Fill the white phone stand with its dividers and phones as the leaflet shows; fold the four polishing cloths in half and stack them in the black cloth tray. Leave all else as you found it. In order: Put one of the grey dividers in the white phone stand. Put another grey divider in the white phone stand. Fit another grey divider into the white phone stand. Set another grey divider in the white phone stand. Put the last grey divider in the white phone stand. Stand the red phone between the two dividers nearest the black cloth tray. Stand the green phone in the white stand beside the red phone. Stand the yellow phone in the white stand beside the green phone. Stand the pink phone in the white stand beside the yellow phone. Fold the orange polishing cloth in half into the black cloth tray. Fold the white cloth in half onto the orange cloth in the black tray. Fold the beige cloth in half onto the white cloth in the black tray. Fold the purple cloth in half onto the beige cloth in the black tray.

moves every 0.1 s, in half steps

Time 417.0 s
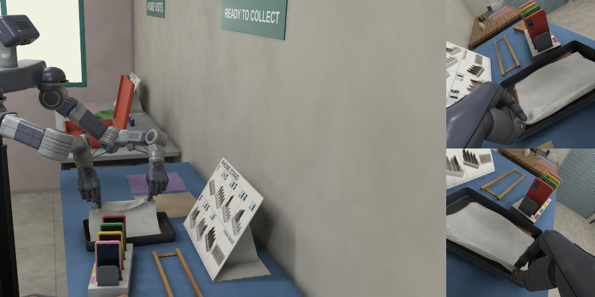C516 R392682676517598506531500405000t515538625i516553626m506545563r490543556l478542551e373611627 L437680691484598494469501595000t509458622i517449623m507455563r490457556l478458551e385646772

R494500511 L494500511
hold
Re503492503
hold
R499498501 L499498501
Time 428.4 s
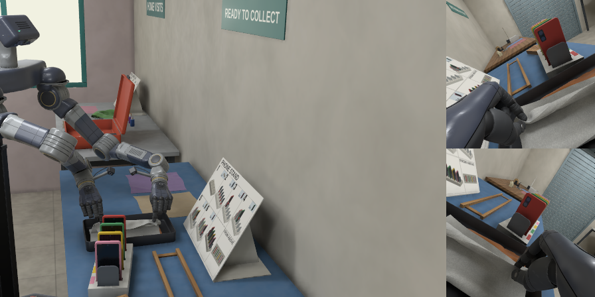C516 R399691655527593474529467410000t515538625i516553626m506545563r490543556l478542551e373613628 L445691667494593463471533590000t509458622i517449623m507455563r490457556l478458551e383651758

R502504487 L502502487496500498500
R502504487496500498500 L503502486496500498500
R503502486496500498500 L503502486496500498500
R502502487496500498500 L503502486496500498500
R503504486496500498500 L503504486496500498500
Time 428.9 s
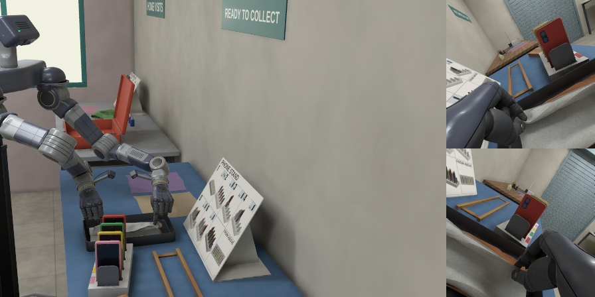C516 R400692651528591471529463412000t515538625i516553626m506545563r490543556l478542551e373613628 L446692663494591460471537588000t509458622i517449623m507455563r490457556l478458551e383650754

R502506487e501496501 L501504486496500498500
R502506487497500500500 L502506487
R502508490 L501508489
R502512496500500500500 L500512494
R499514501503500500500e491518490 L499512501503498500500
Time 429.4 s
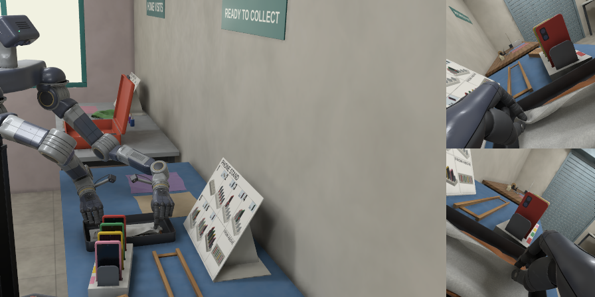C516 R401694648528591470529462412000t515538625i516553626m506545563r490543556l478542551e373613628 L447695660495591459471538588000t509458622i517449623m507455563r490457556l478458551e384649750

R497512506504500502500e488522487 L497510506
R495508507504500502500e491518490 L495508507503500500500
L497504506
R497500503501500499500
hold
